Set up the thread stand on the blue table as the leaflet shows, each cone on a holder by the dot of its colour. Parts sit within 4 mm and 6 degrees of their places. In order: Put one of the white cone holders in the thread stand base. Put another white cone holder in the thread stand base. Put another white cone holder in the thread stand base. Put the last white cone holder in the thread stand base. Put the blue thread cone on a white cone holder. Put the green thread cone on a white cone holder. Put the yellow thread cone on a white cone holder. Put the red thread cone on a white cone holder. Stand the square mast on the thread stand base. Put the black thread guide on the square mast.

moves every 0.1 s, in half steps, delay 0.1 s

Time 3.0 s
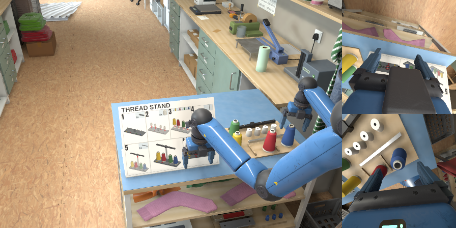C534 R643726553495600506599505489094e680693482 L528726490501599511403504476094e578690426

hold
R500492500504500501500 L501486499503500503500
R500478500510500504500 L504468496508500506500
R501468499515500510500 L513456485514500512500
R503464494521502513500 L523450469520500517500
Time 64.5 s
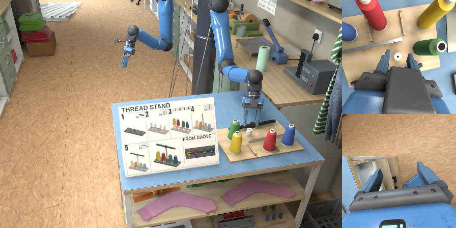C534 R423733735471591471482524595094e493719798 L600735572495588453401500510047e582704674

L500514500
L500530500
L500540500
L500544500
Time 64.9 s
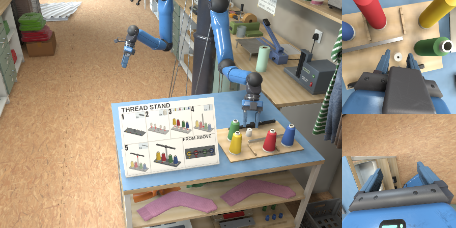C534 R424733735471591471482524595094e493719798 L600741572495588453401500510047e582705675

L500538500
L500528500
L500514500
L500506503
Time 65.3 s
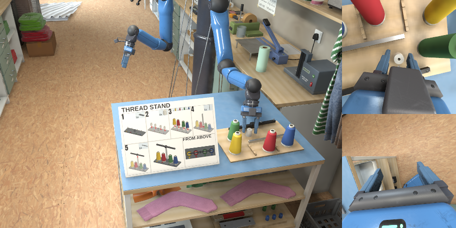C534 R424733735471591471482524595094e493719798 L600747572495588453401500510047e581705676

hold
hold
hold
L500500500500498500460
L500500500500498500460
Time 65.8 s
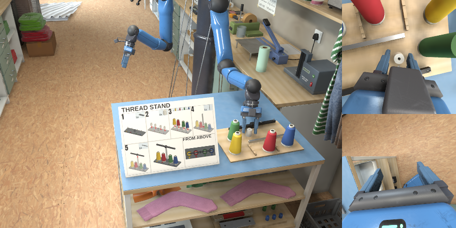C534 R424733735471591471482524595094e493719798 L600748572495588453400500510047e581706676

L500498500500500500460
L500498500500500500461
hold
hold
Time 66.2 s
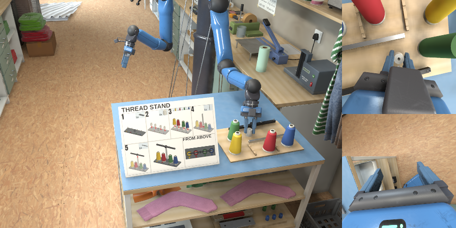C534 R424733735471591471482524595094e493719798 L600747572496588453400500509028e581706676

L500496500
L499478501500502500500
L493454504
L470440515500504500500
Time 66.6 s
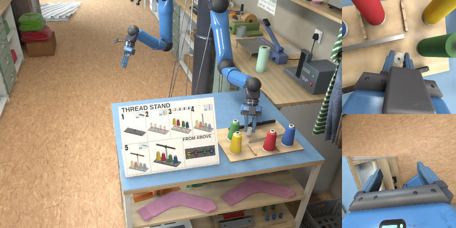C534 R424733735471591471482524595094e493719798 L599742573495588453401500510028e581705676

L444436523500506500500
L423444527501506501500
L409456527501506501500
L402468525500508500500
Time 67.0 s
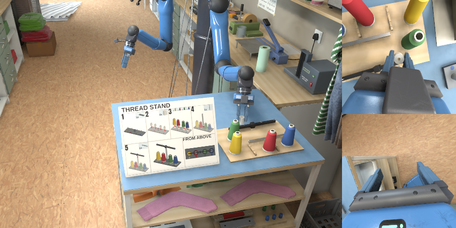C534 R424733735471591471482524595094e493719798 L584730578493588453401500514028e576708679

L399474522500508500500
L396480520501508501500
L396482517501510501500
L395484512500510500500
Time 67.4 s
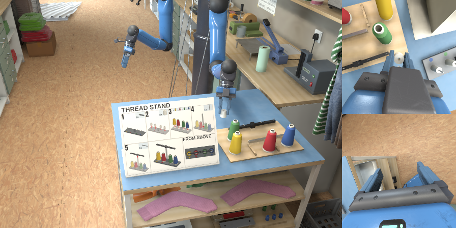C534 R424733735471591471482524595094e493719798 L561725583490588454402500521028e568709681

L395486510500510500500
L397488508501510501500
L395490507501510501500
L395492504500510500500
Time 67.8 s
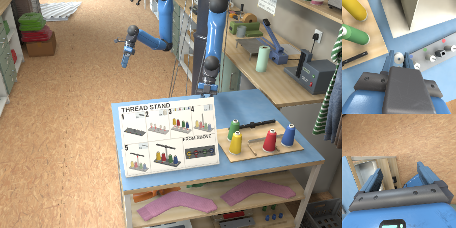C534 R423733735471591471482524595094e493719798 L538723585487588455404500528028e560708680

L397492503499510501500
L397494500499510501500
L395494498500510500500
L395496495500510500500
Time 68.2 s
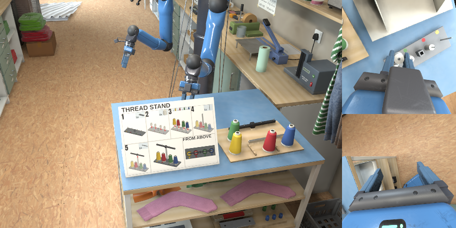C534 R424733735471591471482524595094e493719798 L514721586484588456406500535028e550705678

L395498493500510500500
L394500491501510501500
L396500487500508503500
L398502484499508501500
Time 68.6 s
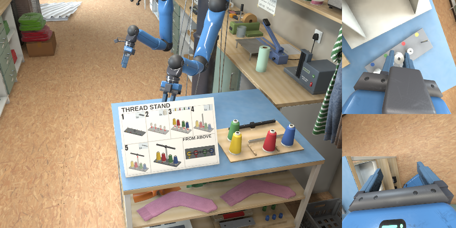C534 R423733735471591471482524595094e493719798 L490721584481588458409500541028e540699673

L398506481499508501500
L403512477500506500500
L414516475500506500500
L440522481
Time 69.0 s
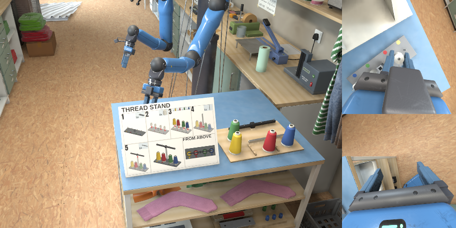C534 R423733735471591471482524595094e493719798 L469724579479589459411500546028e528688667

L466524485499502501500
L487516493
L500506497
hold
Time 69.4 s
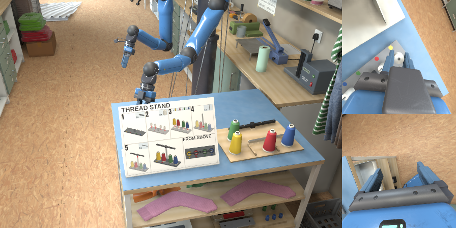C534 R423733735471591471482524595094e493719798 L464728577478588458412500547028e525684665

hold
L500500500
hold
hold
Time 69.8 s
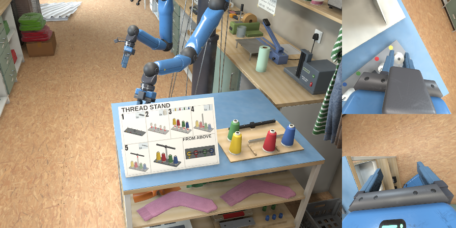C534 R423733735471591471482524595094e493719798 L464728577478588458412500547028e525684665

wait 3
L501506501
L501514501
L501520501497500500500
L500522500
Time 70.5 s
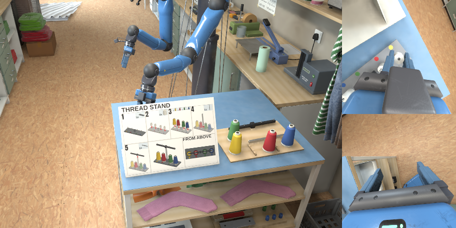C534 R423733735471591471482524595094e493719798 L464731577478588458412501547028e526685666

L501528501500500500500
L500532500
L500536500
L500538500
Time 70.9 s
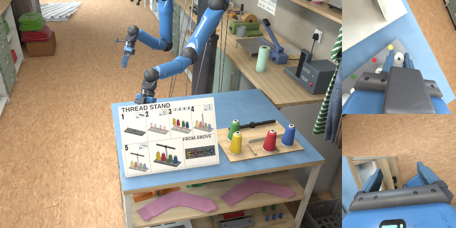C534 R423733735471591471482524595094e493719798 L464738577478588458412501547028e526685666

L500536500
L500530500
L500520500
L501514501
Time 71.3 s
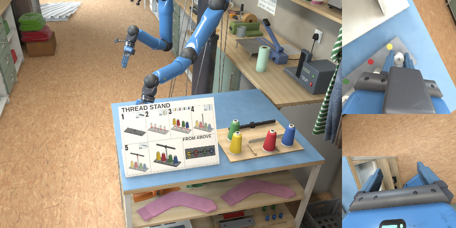C534 R423733735471591471482524595094e493719798 L464745577478588458412501547028e525685665

L500508500
L500506500
hold
hold
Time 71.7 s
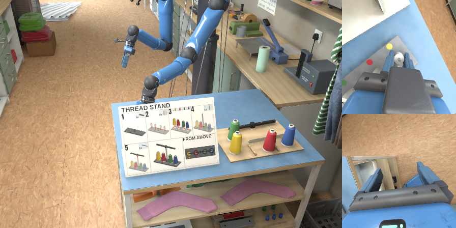C534 R424733735471591471482524595094e493719798 L464746577478588458412501547028e525684665

L500504500500500500536
hold
hold
hold
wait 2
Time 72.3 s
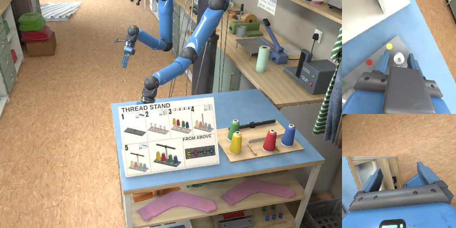C534 R423733735471591471482524595094e493719798 L464747577478588458412501547064e525685665

L501484501
L500460500
L507438502
L521422505500498500500
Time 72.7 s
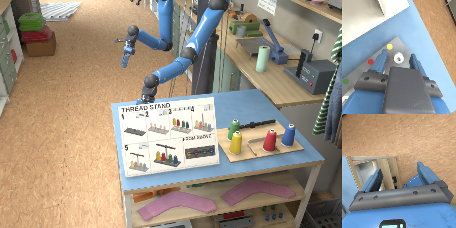C534 R423733735471591471482524595094e493719798 L464740577478588457412501547064e526686666

L544422508500494500500
L572436511501492499500
L592454511501492499500
L602466510500492500500
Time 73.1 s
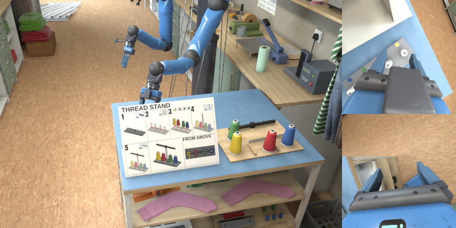C534 R423733735471591471482524595094e493719798 L476725579480588457410501543064e533693669

L605474507500492500500
L605480505501490499500
L605482502501488499500
L606484500500488500500
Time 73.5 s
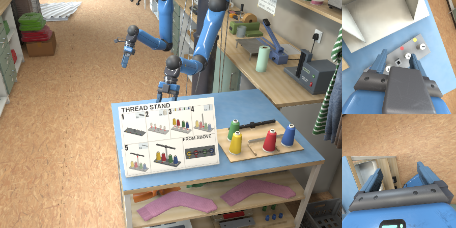C534 R424733735471591471482524595094e493719798 L499719580483588455407500537064e544700672

L608488499500488500500
L609490498501488499500
L608490496501488499500
L606490495501488499500
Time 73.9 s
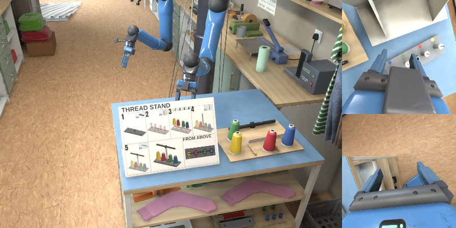C534 R423733735471591471482524595094e493719798 L523716580487588454404500528064e554703673

L606490492500486500500
L606492492500486500500
L606494492500488500500
L605494490501488499500
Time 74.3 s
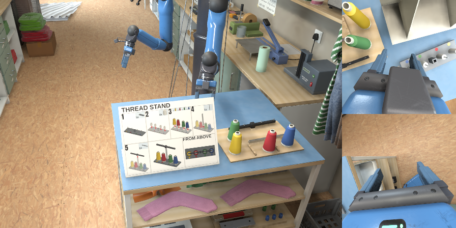C534 R423733735471591471482524595094e493719798 L547714578491588453402500519064e563704673

L605494488501486499500
L605496488500486500500
L605496488500486500500
L605496485500486500500
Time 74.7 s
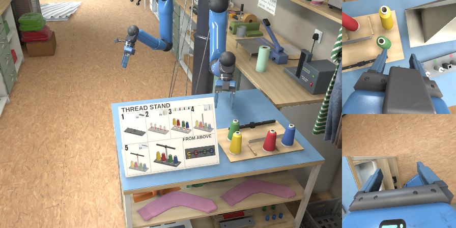C534 R423733735471591471482524595094e493719798 L570714575496588453400500509064e571703670

L605496482500488500500
L605498482499488499500
L605498482499488499500
L604500480501488499500
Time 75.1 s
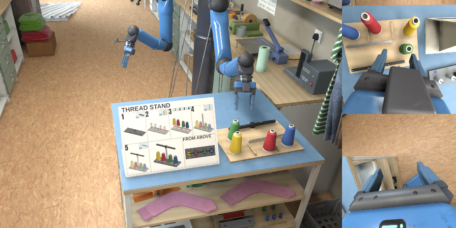C534 R424733735471591471482524595094e493719798 L594713571500588453400500499064e581699666

L604500478500488500500
L602500476500490500500
L602502473499490499500
L602504471499490499500
